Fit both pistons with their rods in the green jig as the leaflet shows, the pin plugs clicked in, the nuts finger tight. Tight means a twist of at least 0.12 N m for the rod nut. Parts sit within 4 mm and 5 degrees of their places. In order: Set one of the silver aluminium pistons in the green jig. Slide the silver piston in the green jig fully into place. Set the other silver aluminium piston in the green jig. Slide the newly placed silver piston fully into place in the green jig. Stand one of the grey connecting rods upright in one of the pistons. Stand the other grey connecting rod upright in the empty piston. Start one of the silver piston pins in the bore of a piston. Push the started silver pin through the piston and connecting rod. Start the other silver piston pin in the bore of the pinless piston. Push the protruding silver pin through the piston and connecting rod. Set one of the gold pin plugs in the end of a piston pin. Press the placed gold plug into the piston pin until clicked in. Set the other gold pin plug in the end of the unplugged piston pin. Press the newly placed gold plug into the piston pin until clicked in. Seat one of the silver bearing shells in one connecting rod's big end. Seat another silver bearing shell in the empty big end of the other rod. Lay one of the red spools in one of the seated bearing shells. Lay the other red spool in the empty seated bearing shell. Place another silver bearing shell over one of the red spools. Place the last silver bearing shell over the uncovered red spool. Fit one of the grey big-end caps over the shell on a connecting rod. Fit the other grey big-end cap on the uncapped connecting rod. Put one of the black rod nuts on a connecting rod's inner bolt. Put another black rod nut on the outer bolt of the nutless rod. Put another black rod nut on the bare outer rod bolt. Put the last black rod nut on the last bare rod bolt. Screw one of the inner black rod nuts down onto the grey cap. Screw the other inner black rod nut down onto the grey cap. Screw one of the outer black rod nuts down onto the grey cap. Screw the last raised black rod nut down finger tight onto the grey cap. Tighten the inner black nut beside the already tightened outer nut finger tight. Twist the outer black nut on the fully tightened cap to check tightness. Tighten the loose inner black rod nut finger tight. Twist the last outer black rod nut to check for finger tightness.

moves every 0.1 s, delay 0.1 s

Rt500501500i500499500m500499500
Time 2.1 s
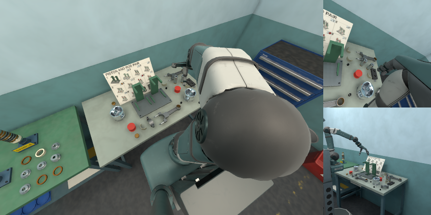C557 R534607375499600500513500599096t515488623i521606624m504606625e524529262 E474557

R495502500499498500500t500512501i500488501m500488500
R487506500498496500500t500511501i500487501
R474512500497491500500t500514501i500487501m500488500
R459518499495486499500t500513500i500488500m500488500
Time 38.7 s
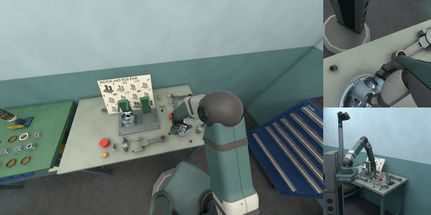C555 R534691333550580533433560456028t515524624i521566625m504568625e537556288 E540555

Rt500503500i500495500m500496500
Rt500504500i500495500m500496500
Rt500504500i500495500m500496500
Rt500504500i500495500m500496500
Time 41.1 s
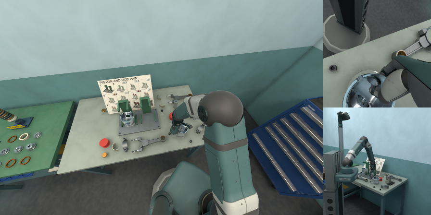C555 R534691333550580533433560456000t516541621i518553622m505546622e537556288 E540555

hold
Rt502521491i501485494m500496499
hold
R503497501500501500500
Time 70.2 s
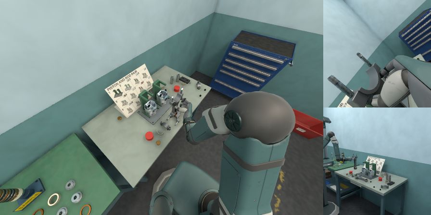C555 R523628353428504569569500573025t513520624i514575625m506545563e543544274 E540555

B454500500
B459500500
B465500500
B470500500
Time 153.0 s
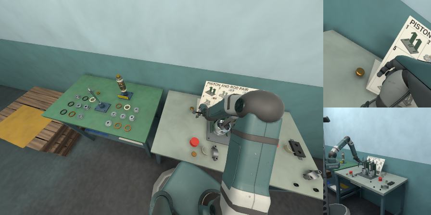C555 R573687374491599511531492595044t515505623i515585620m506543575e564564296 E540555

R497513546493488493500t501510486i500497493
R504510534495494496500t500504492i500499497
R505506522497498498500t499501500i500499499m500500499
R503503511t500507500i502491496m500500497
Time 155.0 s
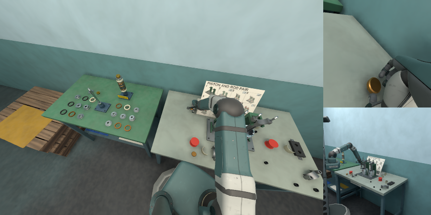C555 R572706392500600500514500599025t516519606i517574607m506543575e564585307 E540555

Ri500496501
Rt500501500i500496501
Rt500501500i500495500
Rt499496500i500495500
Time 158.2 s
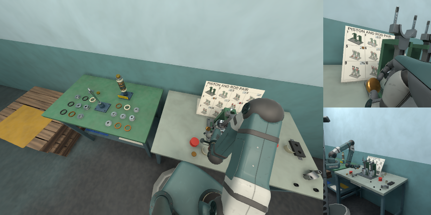C555 R592685327489567574583465544017t517524607i517568608m506544563e589580297 E540555

R553507465521524515500
R556507470521523514500
R558507473522522513500
R559508476522520512500
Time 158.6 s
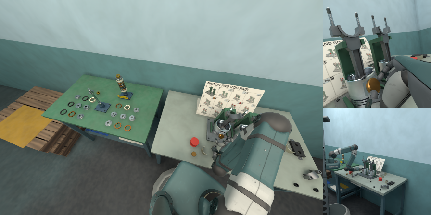C555 R613686315505541591597477505017t517524607i517568608m506544563e607594290 E540555

R560508479522518511500
R561508483522516511500
R560508487522514510500
R553509494518510508500
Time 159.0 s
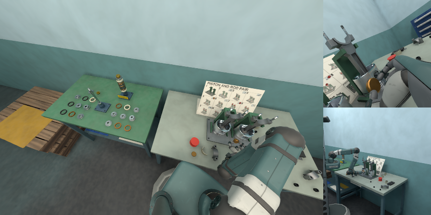C555 R637688308523514596597496478017t517524607i517568608m506544563e619602280 E540555

R543511500514507506500
R528512507508503503500
R515511511503500501500
R506508508
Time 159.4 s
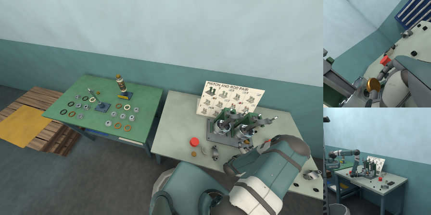C555 R651691310529499596596506471017t517524607i517568608m506544563e621607278 E540555

hold
hold
hold
R500500502501500502500
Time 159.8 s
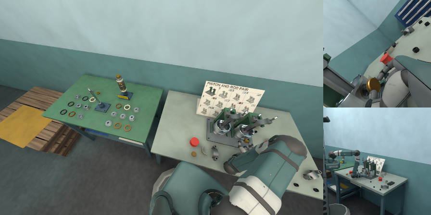C555 R652693311529499596596506472017t517524607i517568608m506544563e621607278 E540555

R500500504503499503500
R500501505504499504500
R500501505504499504500
hold
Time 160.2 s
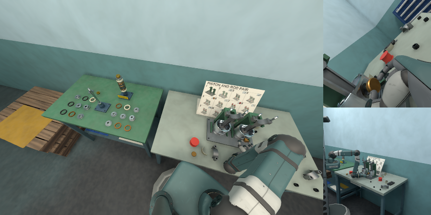C555 R652693313528497596595512473017t517524607i517568608m506544563e621607279 E540555

hold
hold
R500500503501499500500t499509496i502488494m500500501
R500500507502499500500t500515494i503482491
R501500508501499499500t501517493i504481489
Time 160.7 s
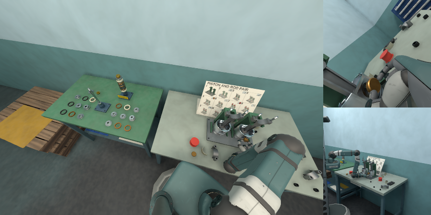C555 R652693314527495596596514474017t516525607i517568608m506544563e620608280 E540555

R502500507500499498500t501518492i504480489
R502500507499499498500m500501499
R502500507499499497500
R502499507499499497500
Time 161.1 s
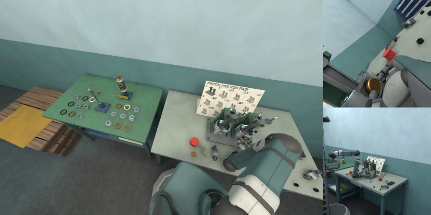C555 R653693317525494597596511475017t516525607i517568608m506545563e620608281 E540555

R503499508499499497500
R502499507
hold
hold
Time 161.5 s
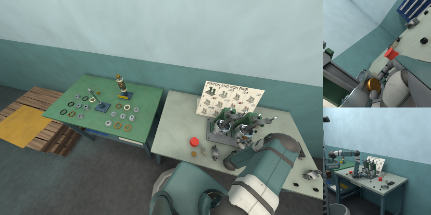C555 R653693319525494597597508476017t516525607i517568608m506545563e619609281 E540555

R501499503498500498500
R501499502497500496500
R501498501496500495500
R500498499496500496500t500514495i503485493
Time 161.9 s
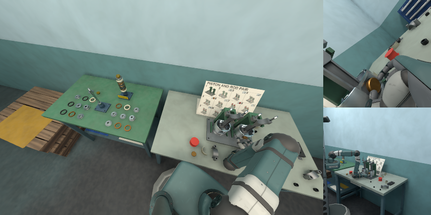C555 R653693318525496597597505475017t517525607i517568608m506545563e619609281 E540555

R500499499497500497500t500505498i501494498
R500499500t500499500i500501500
R501499500t500496500i500503500
Rt499494500i499505500
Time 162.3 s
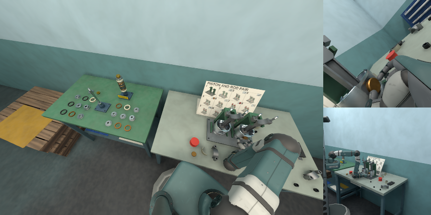C555 R653693318525499597597501475017t516524607i517568608m506545563e620609281 E540555

Rt499496500i499506500m500500501
R500500500500500500500t500499500m500499505
Ri500501499m500499506
Rm500500506
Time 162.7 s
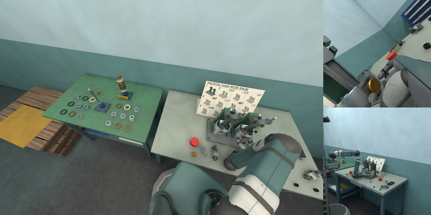C555 R653693318525499597597500475025t516520607i516574608m506545566e620609280 E540555

Rm500500506
Rm500499505
Rm500499504
hold
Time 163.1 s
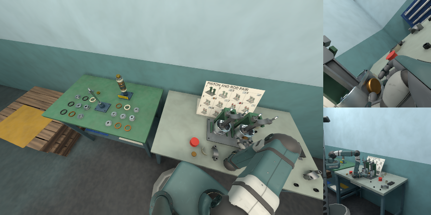C555 R653693318525499597597500475024t516520607i516573607m506544573e620609280 E540555

R499500499
R497500492501501503500
R495500484502502506500
R494499476501503505500
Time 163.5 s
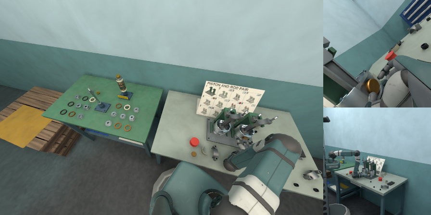C555 R652693315527498596596505474023t516520607i516573607m506544574e620608280 E540555

R493498472500504502500
R493498474499504499500
R494498479498503497500
R496499488
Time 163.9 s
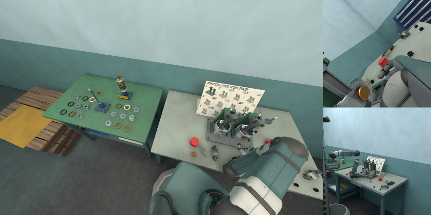C555 R650692305532500595595504468023t516520607i516573607m506544574e623608276 E540555

hold
R500500499500500500500
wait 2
Rt501498503i500504506m500500504
Rt502490513i501514515m499503522
